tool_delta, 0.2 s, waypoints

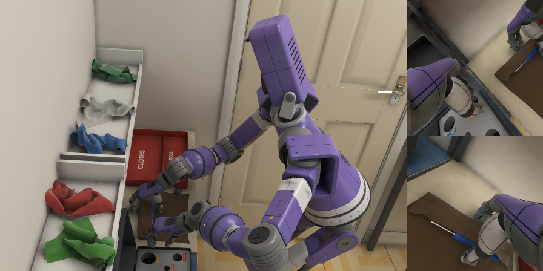R -87 1287 1259, 0 100 0, -100 0 -4, 77, tips 15 1 124, 21 92 125, 4 93 125, -13 93 122. L -24 1222 1060, -13 99 3, 97 14 -21, 25, tips 15 -27 124, 21 -67 126, 4 -67 125, -12 -67 121. Base. Camera 1305, 6 59 80, 100 -9 0

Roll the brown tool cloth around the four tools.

R500501501500500499481t500512500i500488500m500489500r500489500 L500500500500500500499t500501500i500500499m499500500r500500500 B500500500
